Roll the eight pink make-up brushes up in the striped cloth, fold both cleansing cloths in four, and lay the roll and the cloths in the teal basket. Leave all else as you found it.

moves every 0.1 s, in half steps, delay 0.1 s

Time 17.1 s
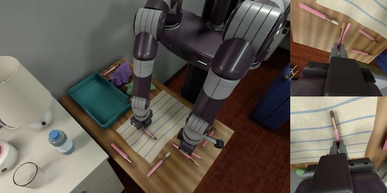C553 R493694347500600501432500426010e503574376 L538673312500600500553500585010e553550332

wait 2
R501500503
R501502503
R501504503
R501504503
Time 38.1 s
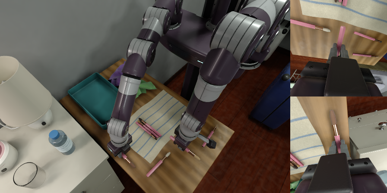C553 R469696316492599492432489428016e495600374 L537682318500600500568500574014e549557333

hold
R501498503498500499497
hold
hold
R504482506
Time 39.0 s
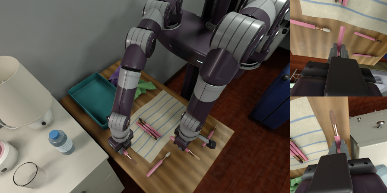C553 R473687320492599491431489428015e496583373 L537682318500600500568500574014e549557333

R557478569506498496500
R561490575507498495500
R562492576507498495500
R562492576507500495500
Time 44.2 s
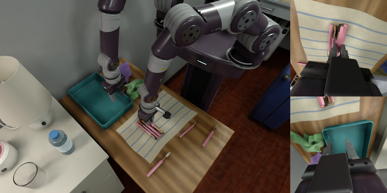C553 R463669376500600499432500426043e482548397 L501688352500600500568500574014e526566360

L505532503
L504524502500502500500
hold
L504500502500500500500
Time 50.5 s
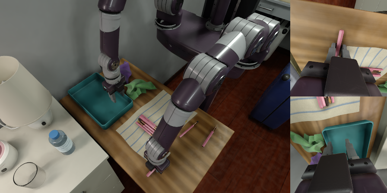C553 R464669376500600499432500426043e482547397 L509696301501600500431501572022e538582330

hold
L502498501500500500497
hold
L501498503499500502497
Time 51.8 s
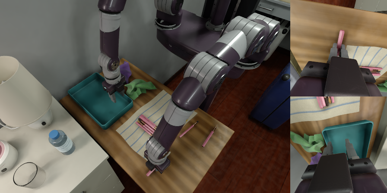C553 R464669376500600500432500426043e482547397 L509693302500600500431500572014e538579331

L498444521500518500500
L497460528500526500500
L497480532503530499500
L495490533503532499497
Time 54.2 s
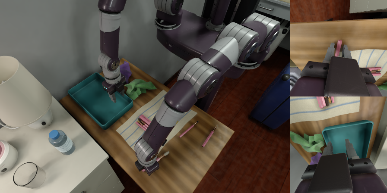C553 R464669376500600499432500426043e482547397 L500697301500600500444500583028e535588332

L501502503
L502504501
L502504501
L502498501
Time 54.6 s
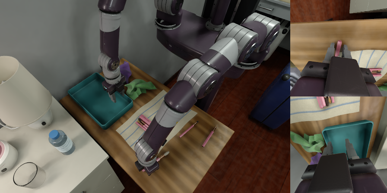C553 R464669376500600499432499426043e482547397 L499697301500600500444500583028e535589332

hold
hold
hold
hold
hold
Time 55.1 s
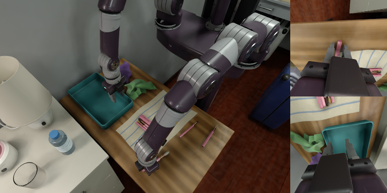C553 R464669376500600499432500426043e482547397 L500697301500600500444500583028e535588332

L502498501500500500496
hold
L502498501500498500497
hold
hold
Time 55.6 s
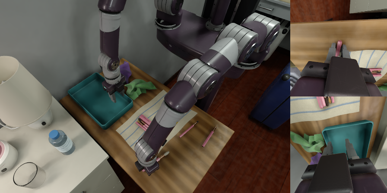C553 R464669376500600499432500426043e482547397 L500697301500600500443500582021e535588332

L501498503500500500496
hold
L502496501500502500496
hold
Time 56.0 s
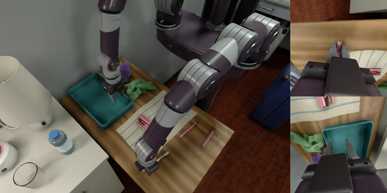C553 R464669376500600499432500426043e482547397 L499697301500600500443500582014e535588332

L502498501500500500496
hold
L501498503500500500496
hold
L502498501
hold
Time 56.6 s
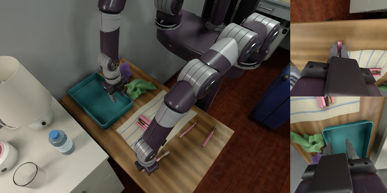C553 R464669376500600499432500426043e482547397 L499697301500600501444500583013e535588332

hold
L502484501
L501468503
L502446505500496500500
L504436509500490500500
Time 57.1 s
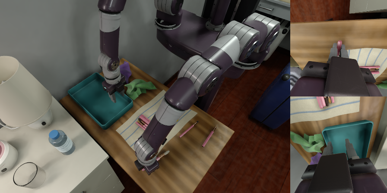C553 R464669376500600500432500426043e482547397 L499691301500600500443500582013e535582333

L506450514500480500500
L507472521501470498500
L507488526501466498500
L505492525500466500500
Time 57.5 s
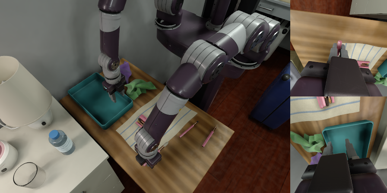C553 R464669376500600500432500426043e482547397 L501684305500600500425500567013e535574335

L508494524500466500500
L508494524500466500500
L506492523500466500500
L507494526501464498500
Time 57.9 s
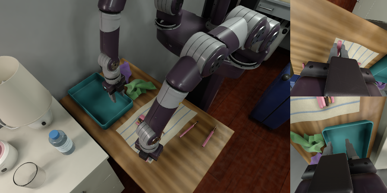C553 R464669376500600500432500426043e482547397 L502683310500600500412500548013e535570337

L507494526500464500500
L508494524500466500500
L508494524500466500500
L507494526501466498500
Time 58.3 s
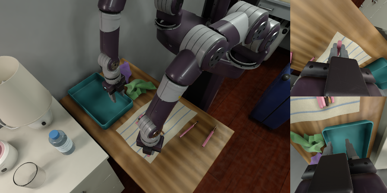C553 R464669376500600500432500426043e482547397 L503682315500600500403500523013e535567339

L505494525500466500500
L508494524500466500500
L508494524500466500500
L508494524500466500500
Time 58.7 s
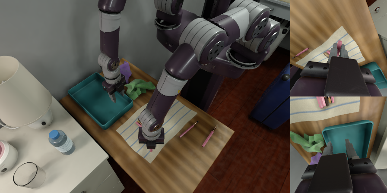C553 R464669376500600500432500426043e482548397 L504681320500600499400500498013e534564342

L508494524500466500500
L508494524501466498500
L505494525501466498500
L505494525500466500500
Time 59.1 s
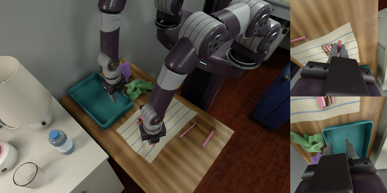C553 R464669376500600500432500426043e482548397 L505680326501600500405501469013e534562345

L508494524500464500500
L510496525500466500500
L510504530500466500500
L512512535500466500500
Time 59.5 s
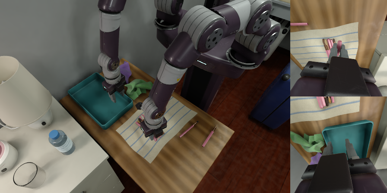C553 R464669376500600499432500426043e482548397 L507680331501600500415500448013e534560348

L513522540500466500500
L512528542500466500500
L512524535500474500500
L509516522500484500500
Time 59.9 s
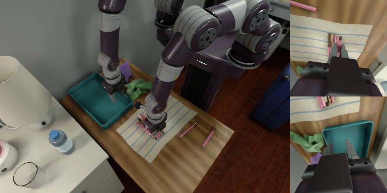C553 R463669376500600499432500426043e482548397 L509685339501600500429500429013e531563351

L505506512500492500500
L503500504
hold
hold
L500516500501500503500
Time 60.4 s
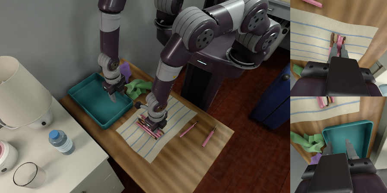C553 R464669376500600499432500426043e482548397 L509687340501600500432501427013e531564352

L498530499
L501522498
hold
L502498501
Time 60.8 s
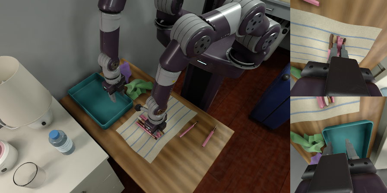C553 R463669376500600499432500426043e482548397 L509691340500600500432500427013e530568351

hold
L502498501500500500510
L502498501500498500509
hold
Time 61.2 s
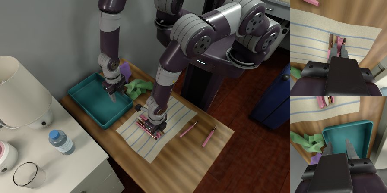C553 R464669376500600499432499426043e482548397 L509691340500600500432500427023e530568351

hold
hold
hold
L502484501
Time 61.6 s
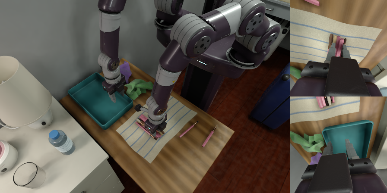C553 R463669376500600499432500426043e482548397 L509691340500600500433500426022e530568351

L504468500499502502500
L516456499499512502500
L530454499500520500500
L538468499501528498500
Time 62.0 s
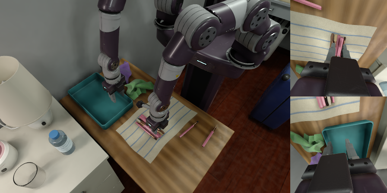C553 R464669376500600499432500426043e482548397 L513682339499600500425499433022e533559351

L544486497501532498503
L547496497500534500500
L547498497500534500500
L546496498500532500500
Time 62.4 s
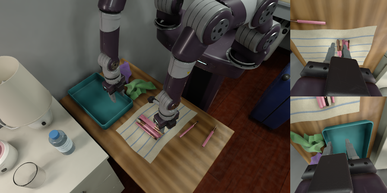C553 R463669376500600499432500426043e482548397 L522681339499600500411499455025e538556349

L547496499500532500500
L546496498500534500500
L547496497501534498503
L547496497501532498500
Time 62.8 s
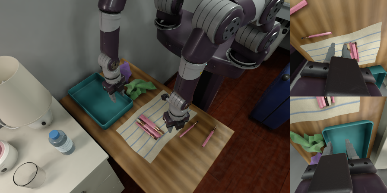C553 R464669376500600499432500426043e482548397 L532680338499600500402500478028e542554346

L547496499500534500500
L547496499500534500500
L547496499500534500500
Re498502499 L546498498500534500500e535498497
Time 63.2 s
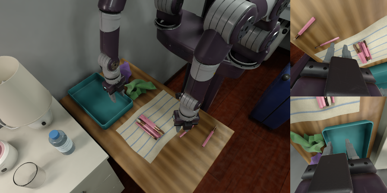C553 R464669376500600499432500426043e482548397 L541680337500600500400500500028e549553345

Re496502498 L546498498500532500503e540500500
Re496500498 L547496499500532500500e540498500
Re497500496 L547496499500532500500e538498499
Re497500496 L546498498500534500500e538500499
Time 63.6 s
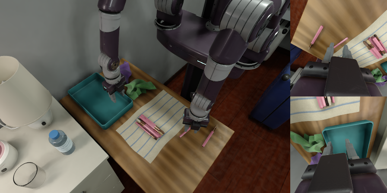C553 R464669376500600499432500426043e481547396 L550679337500600500403500525031e559553346

L546498498500534500500e538500497
Re498502499 L550502498500534500500e539504497
Re496500498 L555512498502532501500e544512497
Re496500496 L562526497502532501500e549528496
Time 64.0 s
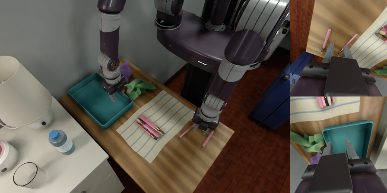C553 R464669376500600499432500426043e481547396 L561680336500600500413500549031e568554346

Re497500496 L566536497500532500500e550536494
Re499500497 L555532498500524500500e537532489
L538522499500516500500e524522488
L520510501500508500500e510510489
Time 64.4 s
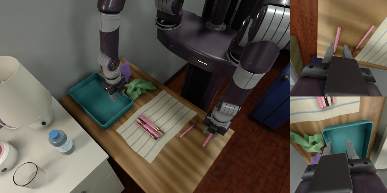C553 R464669376500600499432499426043e481547396 L572687335500600501423499564031e577561346

L507504504e500502491
hold
hold
L501514503498500499500
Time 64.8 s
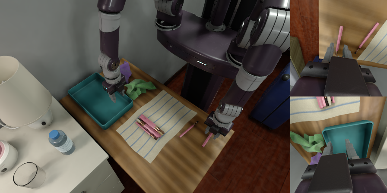C553 R464669376500600500432500426043e481547396 L573687335500600501424499565031e577561345

L501530503497500501497
L499538502
L500534500
L501520503
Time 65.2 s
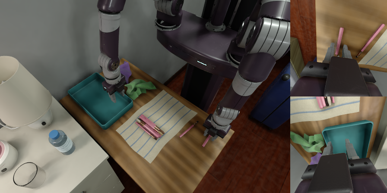C553 R464669376500600499432499426043e481547396 L573695335500600500424500565028e577568345

hold
hold
hold
hold
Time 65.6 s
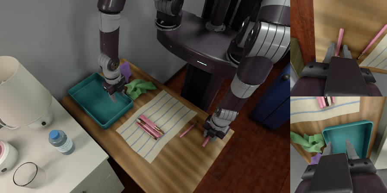C553 R464669376500600500432500426043e481547396 L573696335500600500424500565028e577569345

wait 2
L502500501
L502502501
L500504500
L500504500
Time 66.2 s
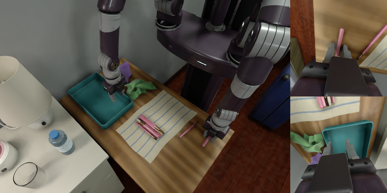C553 R464669376500600500432499426043e481547396 L573697335500600500424500565028e577570344

L500504500
L501506503
L501506503
L501498503500500500500
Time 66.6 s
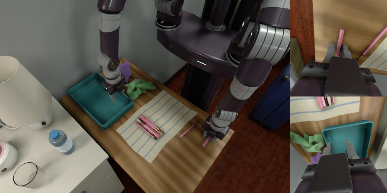C553 R464669376500600499432499426043e481547396 L573697335500600499424500565028e576570344

hold
hold
hold
hold
hold
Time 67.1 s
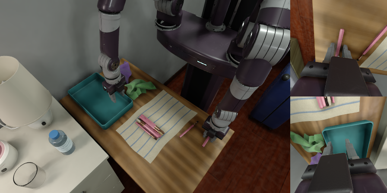C553 R464669376500600500432500426043e481547396 L573697335500600500424500565028e576570344

L502498501500500500496
hold
L499498502500500500496
hold
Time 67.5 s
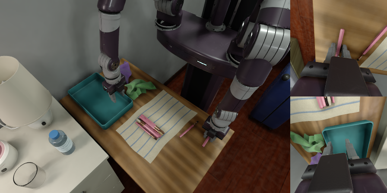C553 R464669376500600500432500426043e481547396 L573697335500600500424500565020e576570344

hold
L502498501500500500496
hold
L501500503500500500496
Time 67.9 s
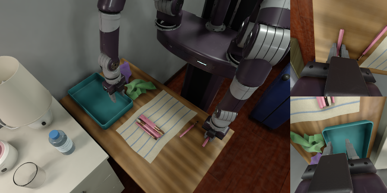C553 R464669376500600500432500426043e481547396 L573697335500600500424500565016e576570343

hold
L501498503500500500497
hold
L502498501500500500497
hold
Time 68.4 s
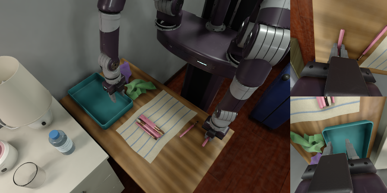C553 R464669376500600500432500426043e481547396 L573697335500600500424500565011e576570343

L501500503
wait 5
L501498503
hold
hold
L501496503
L499484502
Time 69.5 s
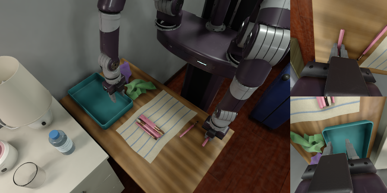C553 R464669376500600500432500426043e481547396 L573697335500600500424500565011e576570343

L497468501
L493448501500504500500
L485438504500510500500
L470454507500520500500
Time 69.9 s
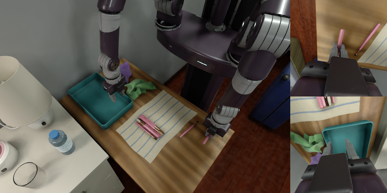C553 R464669376500600500432500426043e481547396 L571687335500600499426500567011e574560344

L456476512500530500500
L452490512500534500500
L450492511502534501500
L448492510502534501500
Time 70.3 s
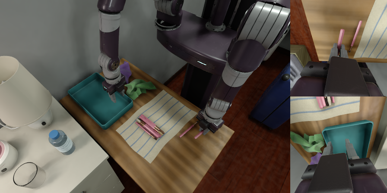C553 R463669376500600500432500426043e481547396 L561684338500600500444500583011e565557345

L448492510499534502500
L448494510499534502500
Re500502500 L448492510500534500500e459496511
Re499502502 L448492510500534500500e456494507
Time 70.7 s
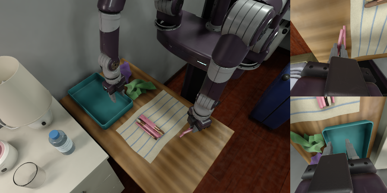C553 R464669376500600500432499426043e481547396 L550682340500600500466500594011e556556346

Re500504500 L448492510500534500500e459496511
Re500504500 L448492510500536500500e461496512
Re502502501 L450492511500536500500e461496512
L450494511499534502500e466500514
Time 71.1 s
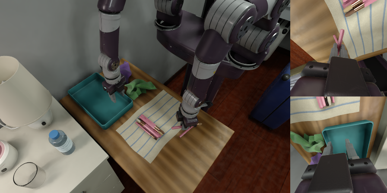C553 R464669376500600500432499426043e481547396 L539681342500600500492500600011e547554348

L450494511499532502500
L450492511500534500500
L451492513500534500500
L451492513501534503500
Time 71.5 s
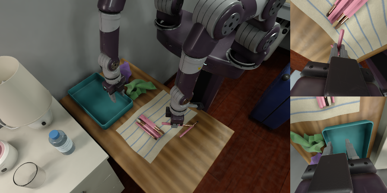C553 R464669376500600500432500426043e481547396 L528680344500600500517500599011e541554353

L452494512501534503500
L452494512502534501500
L450494511500534500500
L449500512500534500500
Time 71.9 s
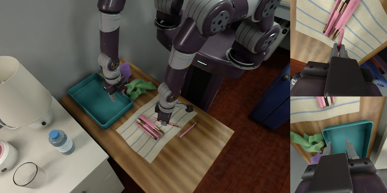C553 R464669376500600499432499426043e481547396 L517679347500600500541500591011e537555357

L445508512501532503500
L441522515501532503500
L440532517499532502500
L453530514500524500500
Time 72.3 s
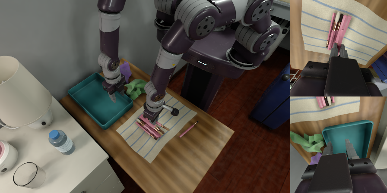C553 R463669376500600499432499426043e481547396 L504684350500600500562500578011e531562360

L466520510501516503500
L485510504501508503500
L497502501
hold
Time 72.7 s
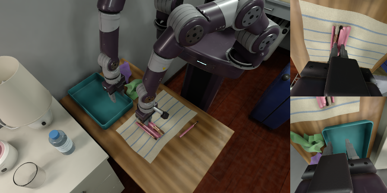C553 R463669376500600499432499426043e481547396 L499687351500600501568500573011e528566361

hold
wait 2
L503498499
hold
hold
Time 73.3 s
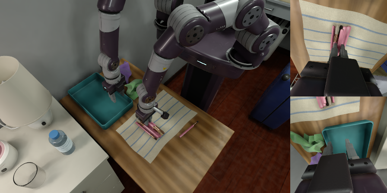C553 R463669376500600499432500426043e481547396 L499687351500600501568500573011e528566361

hold
L502514501
L503526499498500499500
L503520499
hold
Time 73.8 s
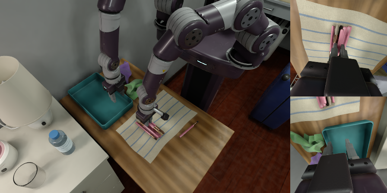C553 R463669376500600499432499426043e481547396 L499690350500600500568500573011e527570361

hold
hold
L502498501500500500509
L502498501
